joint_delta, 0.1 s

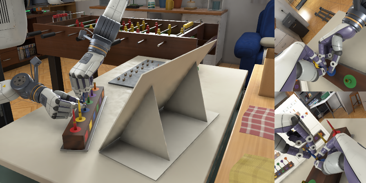R joints -3 4 -48 109 -55 -45 135, 475 80 73, 62 73 -28, 76 -64 0, 0, tips 15 37 124, 16 56 125, 7 44 64, -10 42 58, -21 41 52. L joints 98 42 -116 104 118 -39 -47, 480 86 107, 0 1 -100, 1 100 1, 0, tips 16 -40 124, 16 -57 125, 7 -44 67, -10 -42 60, -21 -41 54. Torso joints 655. Base. Camera 1098 -397 448, -58 71 -40, 78 63 0

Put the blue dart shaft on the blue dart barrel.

R500500501497498503503500t501506498i501494498m500500500r500500500l501499501 L438455581400584316229500t501496499i501504499m500500500r500500500l500500500 T501
